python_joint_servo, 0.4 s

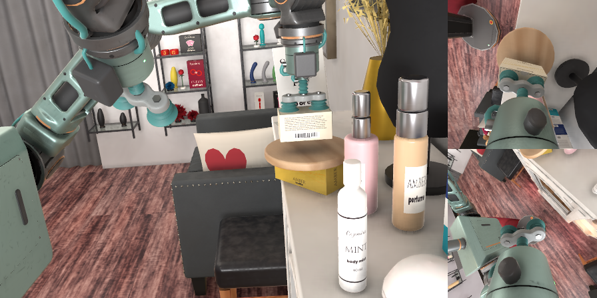R joints 154 37 64 87 60 -73 106, 457 -164 230, -4 62 -78, 87 -36 -33, 40. L joints 137 -4 8 45 -43 -93 -34, 634 119 136, 0 -1 -100, 100 7 0, 0. Torso joints 768. Camera 607 -636 347, -14 93 -34, 99 11 -10
right.servo_j([2.680, 0.650, 1.113, 1.525, 1.050, -1.274, 1.852])
right.gripper.move(0.040)
left.servo_j([2.394, -0.069, 0.141, 0.788, -0.755, -1.622, -0.596])
left.gripper.move(0.000)
torso.move(0.768)

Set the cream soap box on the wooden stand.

left.servo_j([2.389, -0.055, 0.108, 0.792, -0.775, -1.612, -0.609])
